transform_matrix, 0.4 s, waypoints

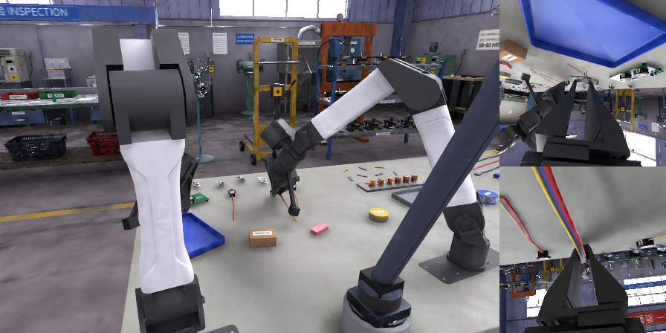R 484 -74 843, 74 -5 -67, 3 100 -3, 16. L 383 222 906, 34 -60 -72, 88 48 2, 18. Camera -290 329 1233, 87 -36 -33, -38 -92 -1
right matrix: -0.675 0.035 0.737 0.484 -0.002 0.999 -0.049 -0.074 -0.738 -0.035 -0.674 0.843; gripper: 0.016
left matrix: -0.336 0.879 0.339 0.383 0.641 0.477 -0.601 0.222 -0.690 0.015 -0.724 0.906; gripper: 0.018

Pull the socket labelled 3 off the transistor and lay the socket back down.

right gripper: 0.011
left matrix: -0.336 0.879 0.339 0.380 0.641 0.477 -0.601 0.233 -0.690 0.015 -0.724 0.883; gripper: 0.013
